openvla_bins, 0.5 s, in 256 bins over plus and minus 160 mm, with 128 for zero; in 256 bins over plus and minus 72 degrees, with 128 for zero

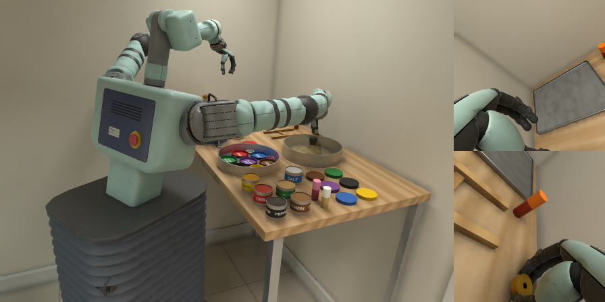R 385 -72 1479, 14 92 36, 12 -38 92, 23, tips 13 22 104, 20 58 105, 6 58 105. L 2 -354 1524, -3 92 38, -68 26 -69, 34, tips 13 -16 105, 20 -63 105, 6 -62 106. Base. Camera 503, 3 -92 -38

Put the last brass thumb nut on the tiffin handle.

121 95 115 128 126 127 22 128 129 128 127 127 127 127 126 128 128 128 128 128 128 128 108 128 128 128 128 128 128 128 128 128 128 128 128
